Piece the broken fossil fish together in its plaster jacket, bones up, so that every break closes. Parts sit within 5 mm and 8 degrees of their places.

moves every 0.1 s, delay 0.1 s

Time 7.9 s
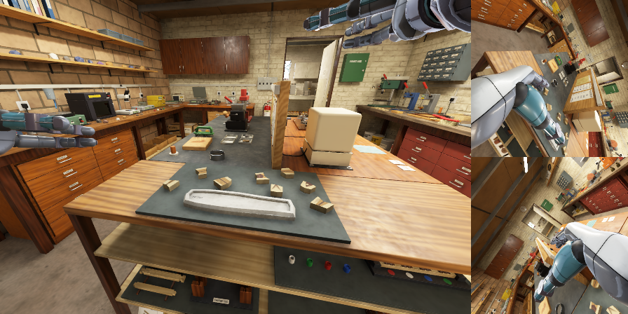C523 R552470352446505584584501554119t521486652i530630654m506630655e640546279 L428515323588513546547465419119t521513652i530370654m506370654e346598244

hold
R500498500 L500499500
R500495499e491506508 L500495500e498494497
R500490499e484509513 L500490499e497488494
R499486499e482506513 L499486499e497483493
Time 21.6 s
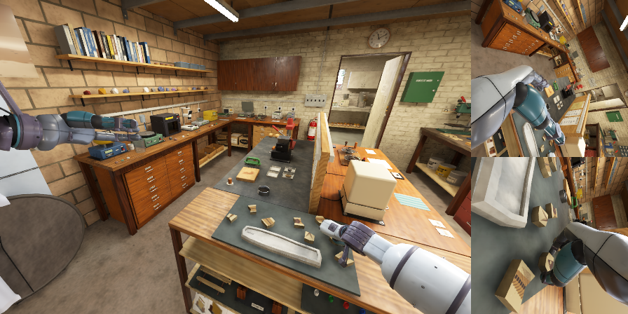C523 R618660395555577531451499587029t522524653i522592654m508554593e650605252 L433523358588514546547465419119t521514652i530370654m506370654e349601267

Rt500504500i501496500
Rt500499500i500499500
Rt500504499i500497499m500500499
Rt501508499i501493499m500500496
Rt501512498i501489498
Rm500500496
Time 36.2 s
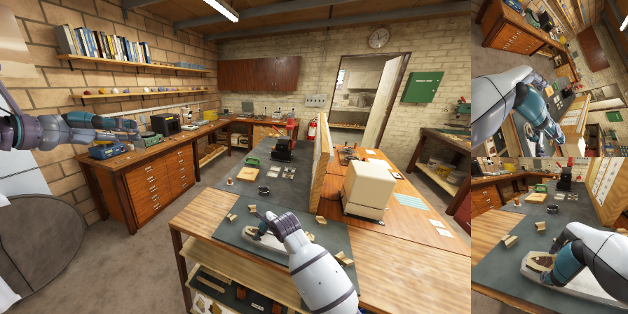C523 R529656401457588519542501591033t522521654i522593655m508556579e590647267 L433523359588514546547465419119t521514652i530370654m506370654e349601267

R500495500t501500500i500502500
R500490501t501499500
R500484501t501495500i500505500m500500501
R501482501499498499500t500493500i500508500m500499506
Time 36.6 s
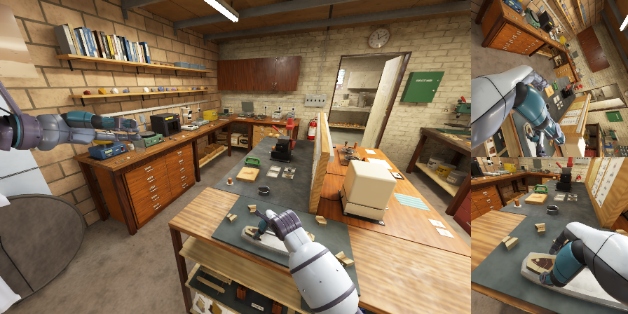C523 R529653400457588519542501591034t522520654i522595655m508556579e590647267 L433523358588514546547465419119t521514652i530370654m506370654e349601267

R502484503499493496500t499493500i500508500m500500507
R503490505498488494500m500500507
R504496508497481491500m500500507
R505499510497475489500m500499506
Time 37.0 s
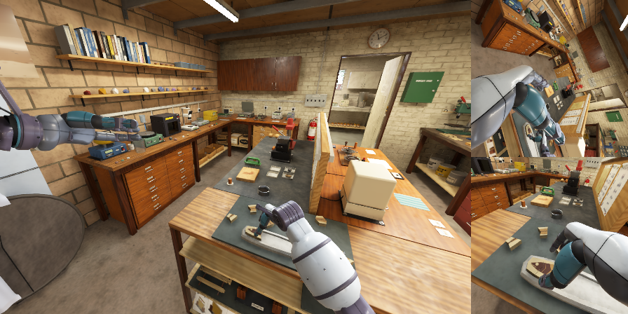C523 R530648402461591512530500595046t522513654i522603655m508555587e593643272 L433523359588514546547465419119t521514652i530370654m506370654e349601267

R506498512498470487500m500499504
R506499511499468486500m500500502
R506499511501468485500t500501500
R505499510503468485500
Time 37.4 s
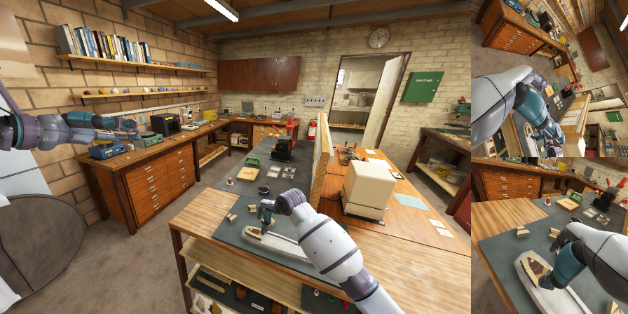C523 R533648405479598497488501599046t522512654i522603655m508554592e601631283 L433523359588514546547465419119t521514652i530370654m506370654e349601267

R505499509505468486500
R506500508507468487500
R506501508508468488500
R506500508509468489500
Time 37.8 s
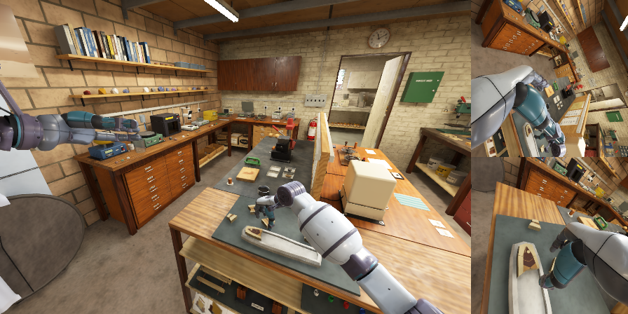C523 R536648409501600500445500583046t522513654i522603655m508554592e605620291 L433523359588514546547465419119t521514652i530370654m506370654e349601267

R506500507511468490500
R507501506512468491500
R508501506513468493500
R509500507514468494500
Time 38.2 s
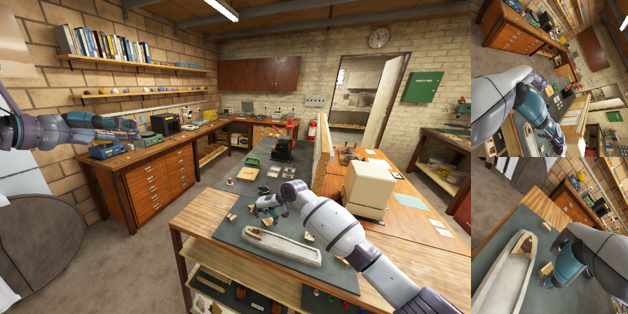C523 R539648413511597520413500549046t522513654i522603655m508554593e608614294 L433523359588514546547465419119t521514652i530370654m506370654e349601267

R510502506515468496500
R511502506515468497500
R511502507515469499500
R510502508515469501500
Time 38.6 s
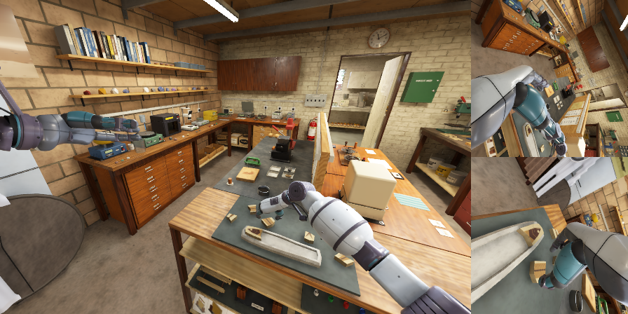C523 R543648417502590544400500504046t522513654i522603655m508554593e612613293 L433523359588514546547465419119t521514652i530370654m506370654e349601267

R510504508514471502500
R509505507512474503500
R507506505509481502500
R505507504506487502500
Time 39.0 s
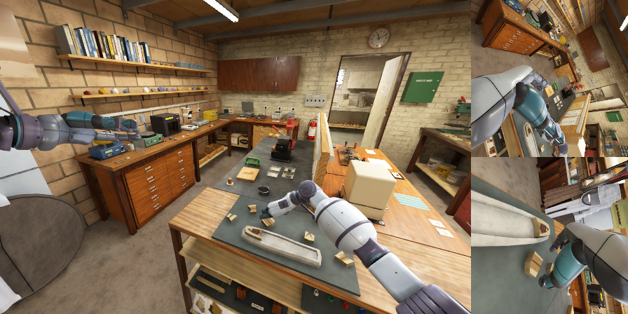C523 R546649420478579557406499465046t522513654i522603655m508554593e610613295 L433523359588514546547465419119t521514652i530370654m506370654e349601267

R503506502503493501500
R501504501
hold
hold
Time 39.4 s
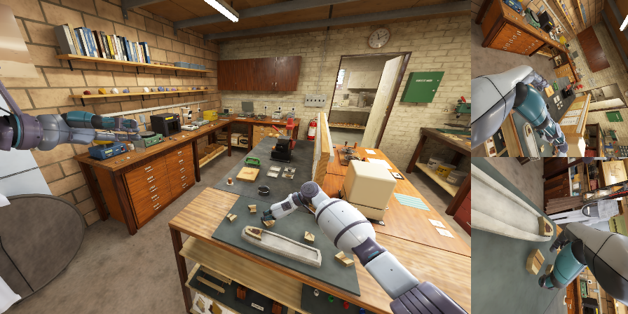C523 R546651421471576558410499457046t522513654i522603655m508554593e608613296 L433523358588514546547465419119t521514652i530370654m506370654e349601267

hold
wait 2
R500502500
R500505500
R500511500
